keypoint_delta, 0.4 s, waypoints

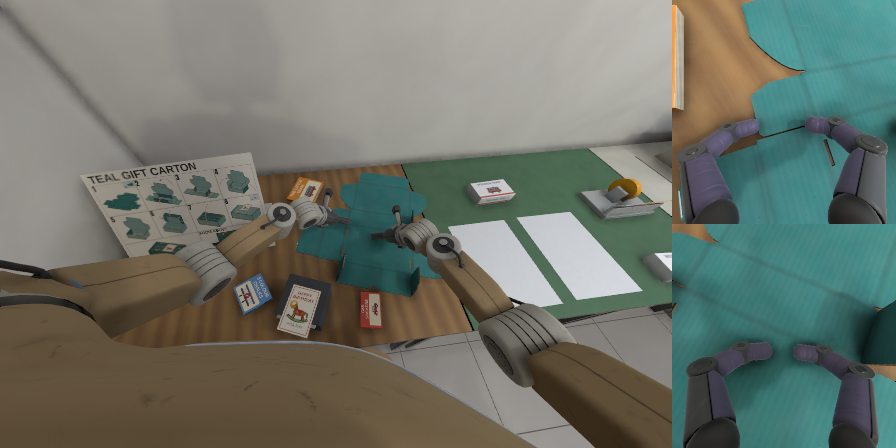R 176 657 419, -12 82 56, 98 2 20, 21, tips 0 -21 126, 0 17 126. L 5 651 480, 38 78 50, 90 -17 -41, 48, tips 0 31 130, 0 -34 131. Base. Head 14 55. Camera 658, 0 82 57, 100 0 0

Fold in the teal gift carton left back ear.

R502508498490501496511501500t500496504i500507504 L504498500490501504517497492t500500500i500510502 B500500500
